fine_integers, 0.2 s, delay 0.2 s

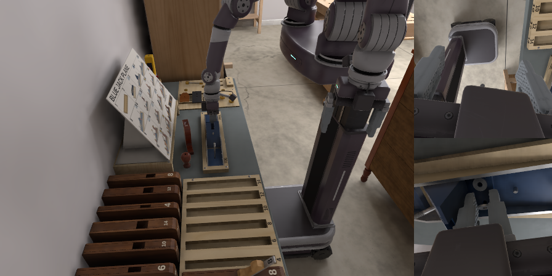R 432 7 38, 0 22 -98, -2 -98 -22, 17. L 132 444 322, 0 -1 -100, 96 -28 0, 94. Base. Camera 479 946 716, -1 -79 -62, -100 5 -5
43179,736,3757,-29207,257,-8,1708,13160,44428,32229,25023,18825,-84,9400,0,0,0

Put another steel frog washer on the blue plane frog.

43150,871,3279,-29203,260,-22,1335,13160,44460,32215,25019,18822,-79,9400,1,-2,-4
